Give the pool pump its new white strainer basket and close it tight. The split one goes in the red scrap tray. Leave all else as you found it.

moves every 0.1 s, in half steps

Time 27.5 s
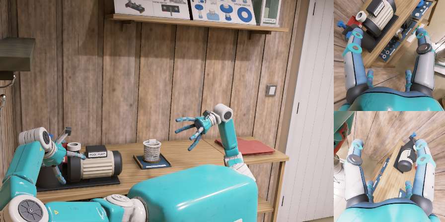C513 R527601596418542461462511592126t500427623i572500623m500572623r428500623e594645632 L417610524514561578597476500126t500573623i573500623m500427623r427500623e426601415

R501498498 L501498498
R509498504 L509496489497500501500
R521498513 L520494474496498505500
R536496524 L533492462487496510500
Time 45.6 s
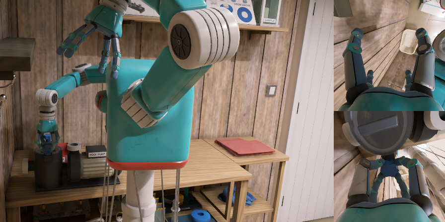C513 R383619579500600500583500445030t500479622i522500622m500522622r479500622e406550646 L456513437463591480527532591126t500573623i573500623m500427623r427500623e515495396

R504496502500392500500t500522488i470499482m500471483r529499483
R502496501500392500500t500523487i469499480m500470481r530499481
R502496501500392500500i469499480r530499481
R502496501500394500500t500520489i472499484m500473485r526499485
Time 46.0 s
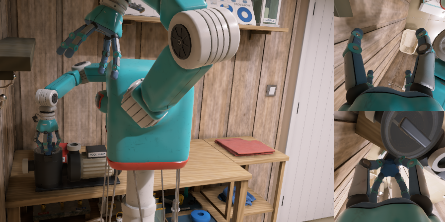C513 R383619579500600500598500522029t500479622i522500622m500522622r479500622e405547645 L457513437463591480527532591126t500573623i573500623m500427623r427500623e515495396

R502496501500392500500t500515492i478499488m500479489r521499489e494482498
R502496501500400500500i478499488r521499489
R502496501500436500500t500516492i477498488r521499489
Ri476498488m500478489r522498489
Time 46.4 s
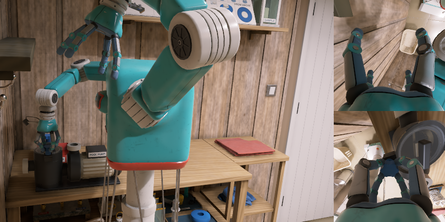C513 R384619579500600500570500572030t500479622i522500622m500522622r479500622e405545645 L456513437463591480527532591126t500573623i573500623m500427623r427500623e516495396

Rt500517491i476498487m500477488r522498488
R502496501500500500500i476498487r522498488
Rt500517492i476498487r522498488
Rt500513494i481499491m500483492r517499492
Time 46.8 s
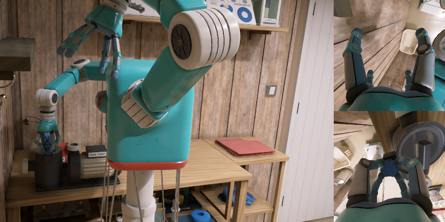C513 R384619579500600500569500572030t500479622i522500622m500522622r479500622e405545645 L456513437463591480527532591126t500573623i573500623m500427623r427500623e516495396

Rt500504498i493499498m500494498r506500498
R502496501500502500500t500499500i501500500m500501500r499500500
R502496501500506500500t500498500i502500500m500502500r498500500
R502498501500514500500t500497500i503500500m500503500r497500500
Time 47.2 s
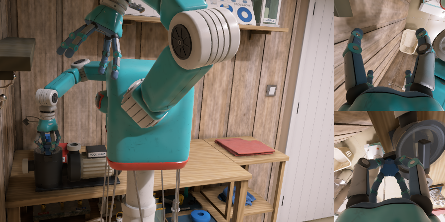C513 R384619579500600500572500570035t500476623i525500623m500524623r477500622e405545645 L457513437463591480527532591126t500573623i573500623m500427623r427500623e515495396

R500498500500536500500t500496500i504500500m500504500r496500500
R500498500500560500500t500491500i508500500m500509500r491500500
R500498500500586500500t500492500
R502498501502608501500r494500500
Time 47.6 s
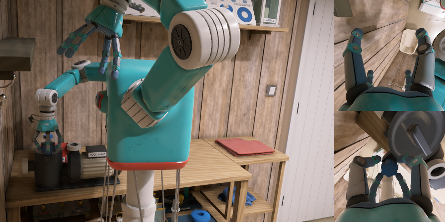C513 R384619579500600500597500525051t500467623i532500623m500532623r469500622e405546645 L457513437463591480527532591126t500573623i573500623m500427623r427500623e515495396

R502498501502616501500
R500498500500618500500
R500498500500620500500i501500500r499500500
R500498500500622500500
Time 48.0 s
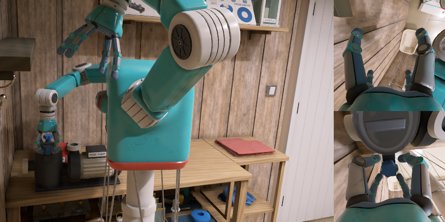C513 R384619579500600500586500450054t500466623i533500623m500533623r467500622e406549646 L457513437463591480527532591126t500573623i573500623m500427623r427500623e515495396

R502498501502620501500e502508501
R500496500502620501500
R501496498500620500500
R502498501500620500500
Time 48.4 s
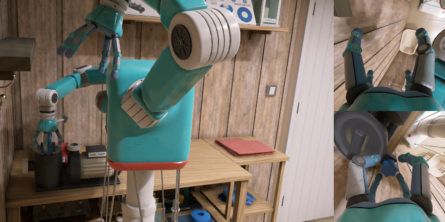C513 R384619579500600500503500400054t500466623i534500623m500533623r467500622e407552646 L457513437463591480527532591126t500573623i573500623m500427623r427500623e516495396

R502498501500620500500
R500498500500620500500
R500498500500620500500
R500498500500620500500
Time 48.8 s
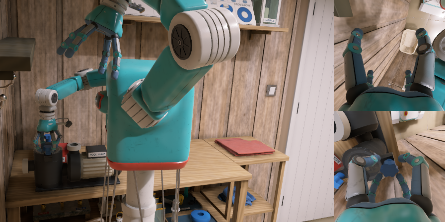C513 R384619579500600500424500435054t500466623i534500623m500533623r467500622e408555646 L457513437463591480527532591126t500573623i573500623m500427623r427500623e516495396

R502498501500620500500e504512500
R502498501500620500500
R500496500500620500500
R500498500501620498500
